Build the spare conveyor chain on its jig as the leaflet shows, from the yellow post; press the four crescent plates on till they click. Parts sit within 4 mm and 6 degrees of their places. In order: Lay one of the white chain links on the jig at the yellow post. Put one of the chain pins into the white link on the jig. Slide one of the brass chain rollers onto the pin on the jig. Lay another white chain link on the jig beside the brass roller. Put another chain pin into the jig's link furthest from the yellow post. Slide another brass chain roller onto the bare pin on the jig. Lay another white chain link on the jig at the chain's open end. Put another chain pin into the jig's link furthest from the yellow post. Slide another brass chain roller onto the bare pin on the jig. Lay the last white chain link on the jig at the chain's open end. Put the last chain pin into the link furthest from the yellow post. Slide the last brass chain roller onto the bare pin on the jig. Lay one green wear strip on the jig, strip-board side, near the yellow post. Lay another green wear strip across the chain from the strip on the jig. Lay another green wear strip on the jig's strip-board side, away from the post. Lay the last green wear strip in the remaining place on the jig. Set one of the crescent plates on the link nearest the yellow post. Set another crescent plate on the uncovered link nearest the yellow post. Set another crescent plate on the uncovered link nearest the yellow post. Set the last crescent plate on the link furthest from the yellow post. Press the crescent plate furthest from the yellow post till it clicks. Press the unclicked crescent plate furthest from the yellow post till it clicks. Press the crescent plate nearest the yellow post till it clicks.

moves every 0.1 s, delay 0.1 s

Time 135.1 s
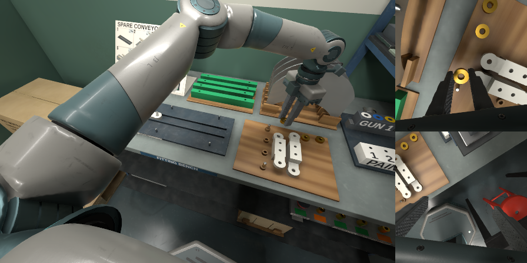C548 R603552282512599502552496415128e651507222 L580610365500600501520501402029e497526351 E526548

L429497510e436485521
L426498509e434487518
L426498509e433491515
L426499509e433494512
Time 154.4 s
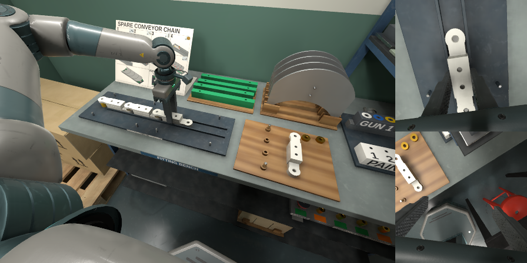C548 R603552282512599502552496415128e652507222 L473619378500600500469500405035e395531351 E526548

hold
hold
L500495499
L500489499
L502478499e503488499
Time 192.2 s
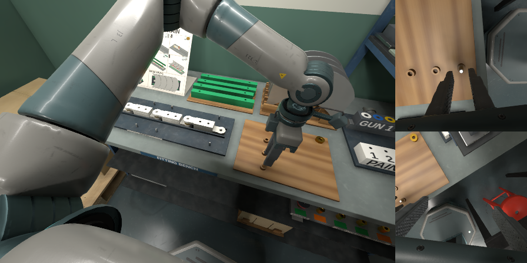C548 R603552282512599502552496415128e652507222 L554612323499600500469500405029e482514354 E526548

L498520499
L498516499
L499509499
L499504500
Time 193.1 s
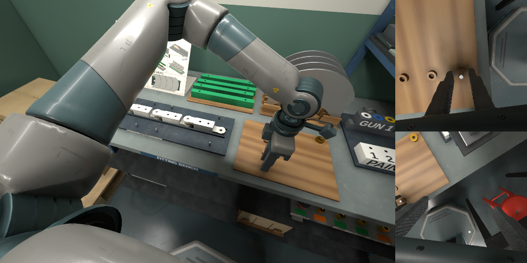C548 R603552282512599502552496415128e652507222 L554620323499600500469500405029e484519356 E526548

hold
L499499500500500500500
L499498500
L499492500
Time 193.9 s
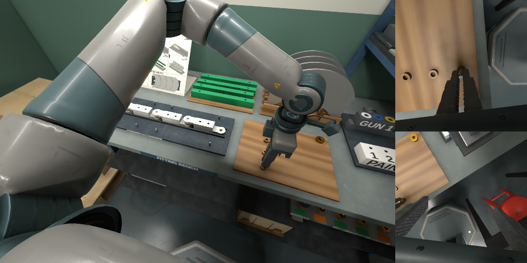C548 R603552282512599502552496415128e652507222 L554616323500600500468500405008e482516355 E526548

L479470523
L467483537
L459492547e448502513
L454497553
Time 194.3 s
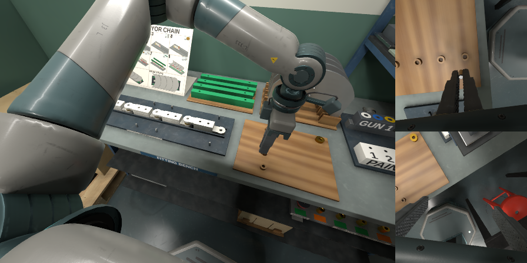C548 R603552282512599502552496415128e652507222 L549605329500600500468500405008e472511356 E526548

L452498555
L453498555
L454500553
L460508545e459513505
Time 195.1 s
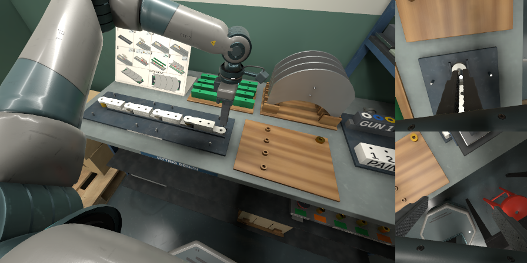C548 R603552282512599502552496415128e652507222 L523609361500600500468500405008e441518361 E526548

hold
hold
hold
hold
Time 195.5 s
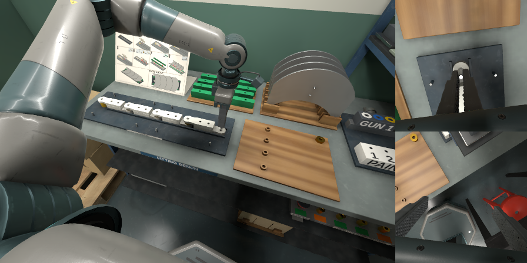C548 R603552282512599502552496415128e652507222 L522612362500600500468500405008e441520362 E526548

L499501500
L499503500
L499505500
L499506499
L500506499
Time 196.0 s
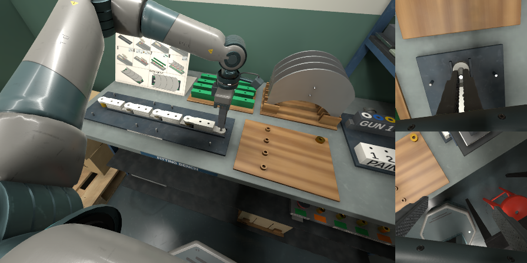C548 R603552282512599502552496415128e652507222 L522613362500600500468500405008e441520362 E526548

L500506499
L500506499
L499506499
L499507499
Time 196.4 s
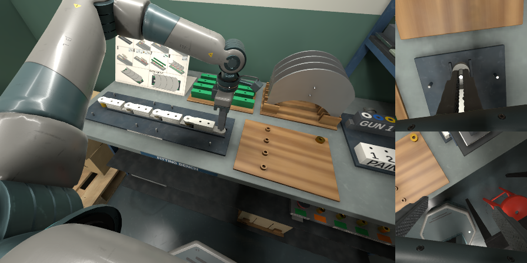C548 R603552282512599502552496415128e652507222 L522616362500600500468500405008e441522363 E526548

L499506500
L499504500
hold
hold
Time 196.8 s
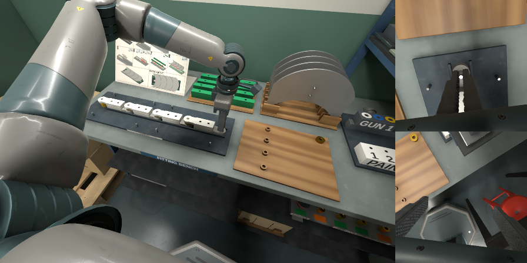C548 R603552282512599502552496415128e652507222 L522618362500600500468500405008e441523363 E526548

L499500499500500500516
hold
hold
hold
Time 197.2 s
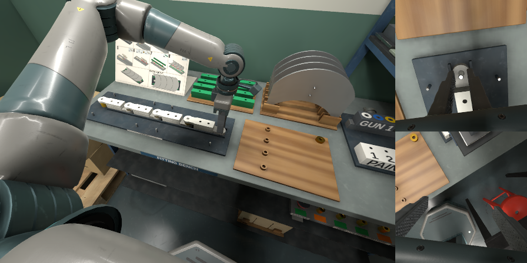C548 R603552282512599502552496415128e652507222 L522618362500600500468500405024e441523363 E526548

L500498499
L500492499
L500485500
L503475499500499500500
L508469498500497499520
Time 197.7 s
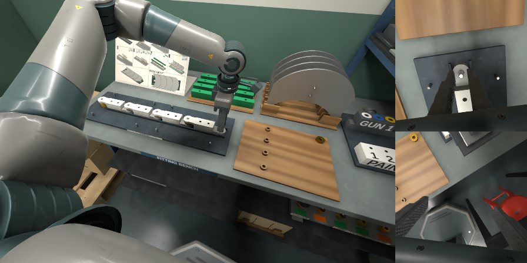C548 R603552282512599502552496415128e652507222 L522615362500600500468500405024e441522363 E526548

L524474496501492499500e521484496
L540484494501487498500e537488497
L556494493501482498500e553494497
L564500492500479497500e560500496
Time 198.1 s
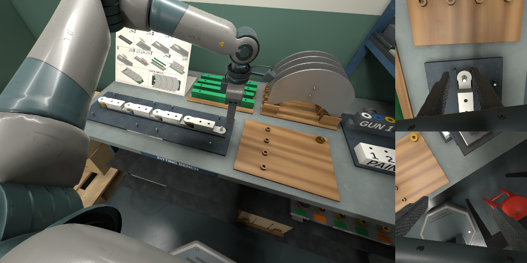C548 R603552282512599502552496415128e652507222 L531608361501600501478501403044e446517362 E526548

L567502491501478497500
L568502491501478496500
L568501491501478496500
L568501491501478496500
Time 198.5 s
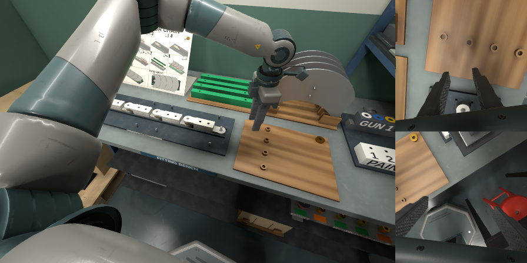C548 R603552282512599502552496415128e652507222 L554609358504600502503502400044e467517359 E526548

L568501491501478496500
L568502491501478496500e563508478
L568501492501478496500
L568502492502478496500
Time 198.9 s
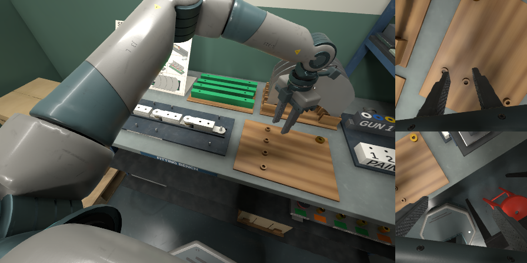C548 R603552282512599502552496415128e652507222 L577609355506600503529502404044e487520354 E526548

L568501492502478496500
L567501492502478496500
L563501493501479496500
L557501493501481496500
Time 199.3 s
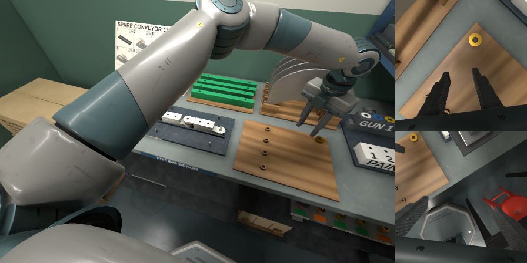C548 R603552282512599502552496415128e652507222 L600610353508599507553501415044e508524343 E526548

L544500495501486497500
L530500496501490498500
L515499499
hold
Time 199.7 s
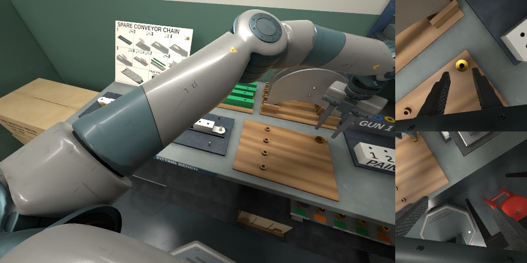C548 R603552282512599502552496415128e651507222 L615611351509599508566500425044e524531332 E526548

L500499500501500499500
L499499500501500499500
hold
hold
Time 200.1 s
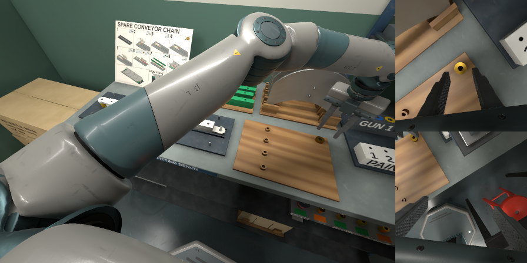C548 R603552282512599502552496415128e651507222 L616611351510599509567500426044e525532330 E526548

hold
L498506500
L498514500
L499524501
L500529502
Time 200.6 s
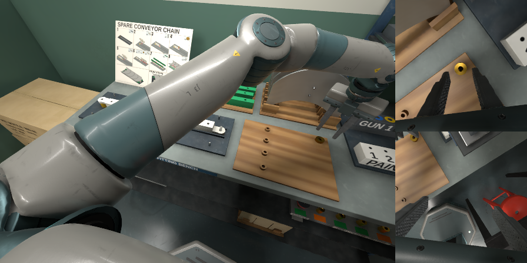C548 R603552282512599502552496415128e651507222 L616613351510599510567500426044e525533331 E526548

L501528502
L501524502
L500514501
hold
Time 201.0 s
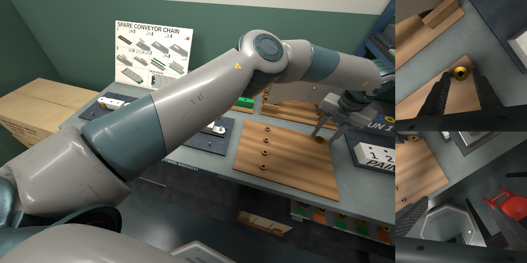C548 R603552282512599502552496415128e651507222 L616622352510599509567500426044e527539330 E526548

hold
L498499500
hold
hold
L499499499500500500460
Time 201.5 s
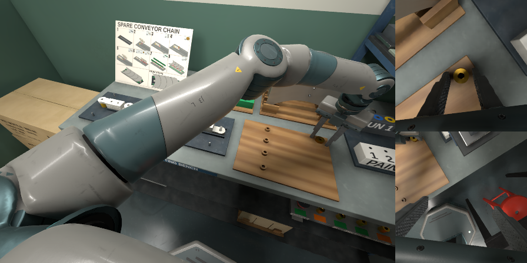C548 R603552282512599502552496415128e651507222 L616624352510599510567500426044e527540330 E526548

L499499499500500500460
L498498499500500500464
hold
L498495499
L499490500
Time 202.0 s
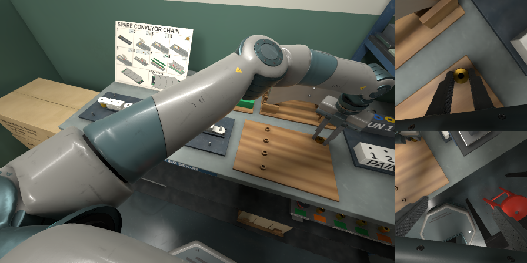C548 R603552282512599502552496415128e651507222 L616624352510599509567500426028e527541330 E526548

L499478500
L498465500
L492459501500501499500
L480463501500503500500
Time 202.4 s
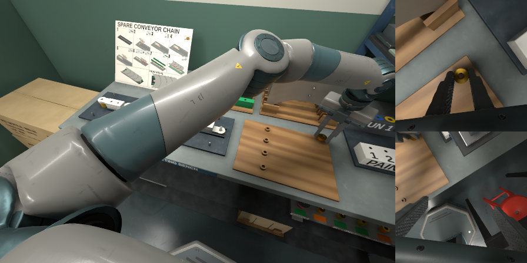C548 R603552282512599502552496415128e651507222 L616619352510599510567500426028e526537330 E526548

L465474503500506500500
L450485504499508500500e453471535
L439493506499510500500e442473539
L432497506499510500500e438476538
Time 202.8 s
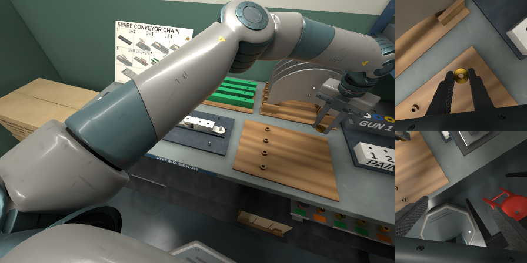C548 R603552282512599502552496415128e651507222 L607609353511599510563501422028e516527338 E526548

L430498506499511500500e437481535
L430499506499511501500
L430499506499511501500
L431499506499511501500
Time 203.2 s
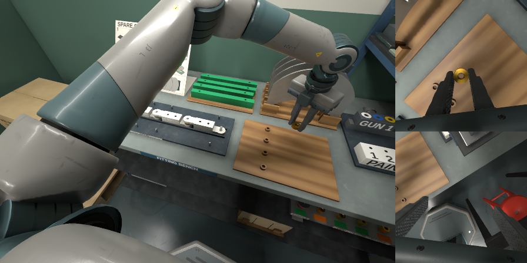C548 R603552282512599502552496415128e652507222 L585608356513599508552500415028e494518350 E526548

L430499506499511501500
L430499506500511501500
L430499506500511500500e435494513
L431499506500511500500
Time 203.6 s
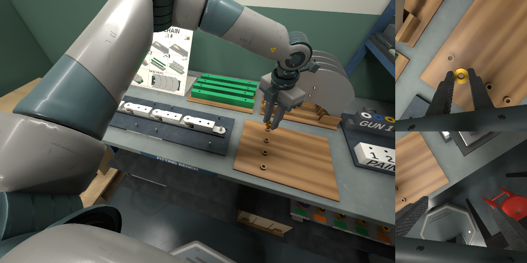C548 R603552282512599502552496415128e652507222 L563608358513599506541500409028e472515357 E526548

L431499506499510501500
L431498506499510501500
L435500506500510501500
L441503505500509500500
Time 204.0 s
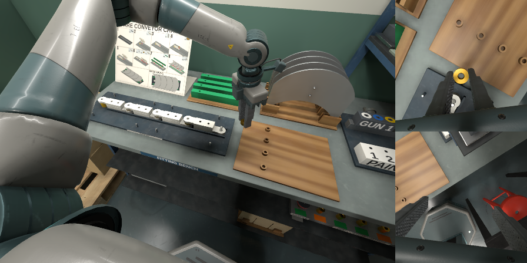C548 R603552282512599502552496415128e652507222 L540608360514599504530500405028e450514360 E526548

L455507503500507500500e459507499
L472511502
L487511500500502501500
hold
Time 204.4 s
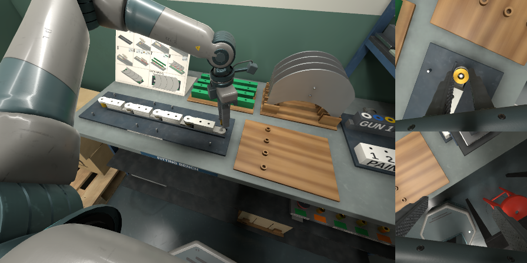C548 R603552282512599502552496415128e652507222 L524610362515599503521500402028e433516360 E526548

hold
hold
hold
L499500499
L500502499
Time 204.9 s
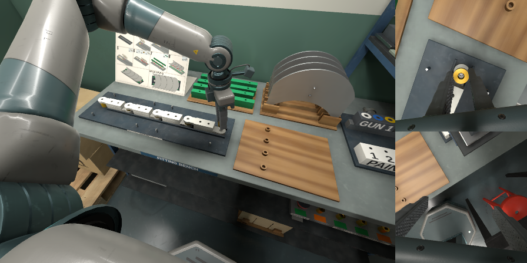C548 R603552282512599502552496415128e652507222 L522612362514599503520500402028e433517360 E526548

L500504499
L500506500
L499506500
L499507499
